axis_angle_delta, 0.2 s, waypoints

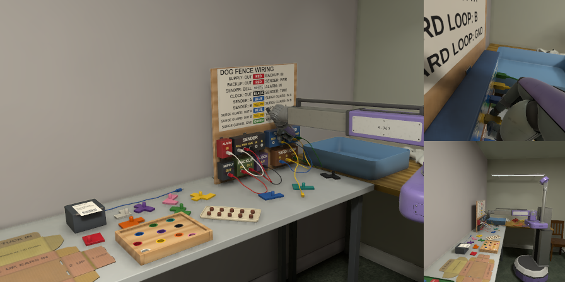R 856 -385 171, 50 -18 -85, -39 -92 -3, 0, tips 12 43 120, 15 64 122, 7 33 70, -8 29 64, -17 31 57. Base. Camera -120 1323 626, 63 -75 -22, -77 -64 -3

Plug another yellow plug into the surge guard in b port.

position: 0.9 0.2 -0.2; rotation: 0.05 -0.75 0.66 0.3; thumb: 0.8 2.5 -1.4; index: 0.7 -3.5 -1.4; middle: 0.0 0.0 0.1; ring: 0.0 0.1 0.0; little: 0.1 0.0 0.0
base: 0.0 0.0 0.0
